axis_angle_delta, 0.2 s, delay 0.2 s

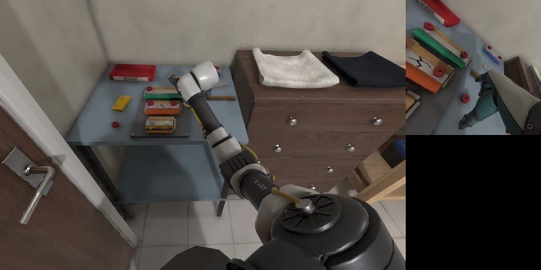R 584 -466 48, -1 0 -100, 80 -60 0, 71, tips 15 -12 123, 15 105 124, 6 43 74, -10 40 66, -22 39 60. Base. Head -39 44. Camera 87 -57 556, 51 -45 -73, -63 -77 4

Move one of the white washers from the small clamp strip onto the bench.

position: 0.5 3.7 1.8; gripper: 4.5; thumb: 0.0 1.8 -0.3; index: 0.0 -2.0 -0.5; middle: 0.0 0.0 0.0; ring: 0.0 0.0 0.0; little: 0.0 0.0 0.0
base: 0.0 0.0 0.0
head: 0.1 0.0
